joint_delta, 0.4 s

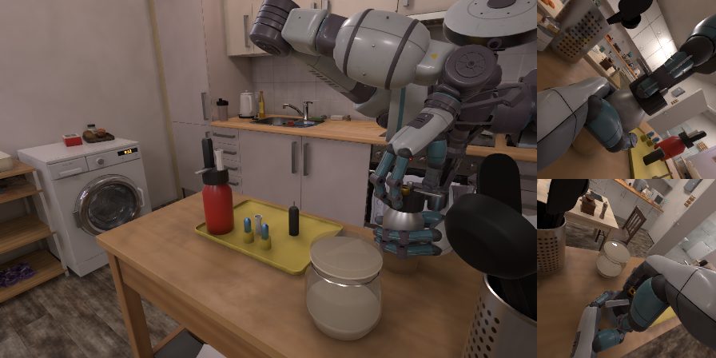R joints -16 135 60 136 86 -97 135, 557 -195 170, 1 2 -100, 61 -79 -1, 59, tips 19 15 153, 30 93 155, 6 97 155. L joints 63 25 -61 128 2 -38 125, 548 -235 82, -2 -100 -8, -100 2 1, 44, tips 22 -21 152, 30 -89 154, 6 -82 153. Torso joints 382. Base. Camera 1152 -271 409, -88 -33 -34, -34 94 -3

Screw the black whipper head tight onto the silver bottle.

R495537492471554461604484t505515499i500491498m500493499 L493498502496491508500485t499486499i499510498m500500500 B500500500
